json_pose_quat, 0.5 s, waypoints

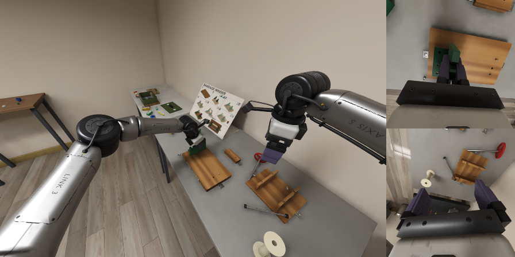R 592 -31 334, 1 1 -100, 100 -2 1, 94. L 709 258 110, 36 -22 -91, -52 -85 0, 10. Base. Head 29 37. Camera 236 42 609, 70 38 -60, 48 -88 0
{"right": {"position": [0.592, -0.031, 0.334], "rotation": [0.000, -0.715, -0.699, -0.007], "gripper": 0.094}, "left": {"position": [0.709, 0.258, 0.110], "rotation": [0.057, 0.940, -0.264, 0.208], "gripper": 0.010}, "base": [0.000, 0.000, 0.000], "head": [0.500, 0.645]}

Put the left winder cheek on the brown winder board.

{"left": {"position": [0.709, 0.257, 0.103], "rotation": [0.056, 0.940, -0.265, 0.208], "gripper": 0.000}}
